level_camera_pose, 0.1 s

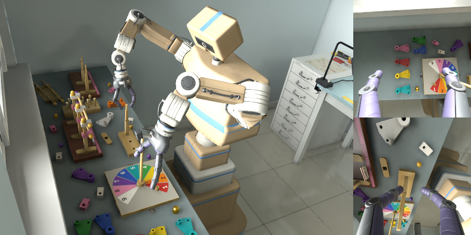R -167 897 1318, 17 95 -25, 84 -1 54, 37, tips 0 -27 146, 0 27 146. L -35 739 741, -34 93 -16, -42 0 91, 126, tips 0 75 146, 0 -74 147. Base. Camera 1051, 5 58 81, 100 -9 0
R458724580517595475584499554037t500500500i500500500 L491685435466593484458500591126t500500500i500500500 B500500500

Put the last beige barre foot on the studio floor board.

R448733571517595474584500554037
